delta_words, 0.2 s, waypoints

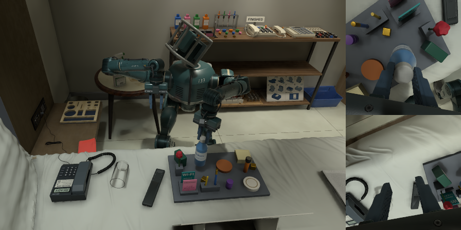R -58 729 1079, 0 96 -27, 100 0 -1, 39. L 164 748 860, -7 99 -8, -78 0 62, 29. Base. Camera 1547, 2 59 81, 100 -4 0

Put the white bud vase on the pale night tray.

R right 11 down 5 near 7 ccw 1 L right 5 up 41 away 7 cw 2 close 6 B500500500
